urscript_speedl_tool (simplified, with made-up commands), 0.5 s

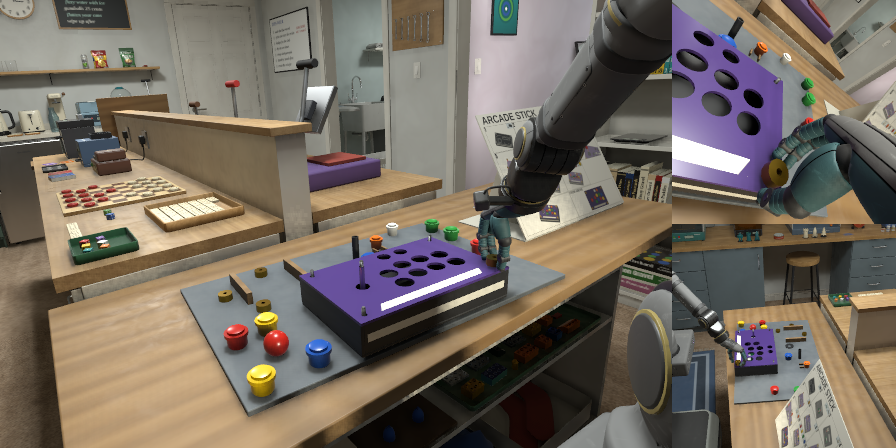R 232 278 622, 1 100 -1, -5 1 100, 30, tips 12 18 104, 20 61 106, 5 61 105. Base. Camera 358, -2 31 95, 100 6 0

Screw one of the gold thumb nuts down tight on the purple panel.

speedl(in_tool([0.001, 0.003, -0.001, -0.01, 0.00, -1.43]), a=5)
rq_move(159)
set_thumb([0.000, 0.000, 0.000])
set_index([0.000, 0.000, 0.000])
set_middle([0.000, 0.000, 0.000])
set_base([0.000, 0.000, 0.000])
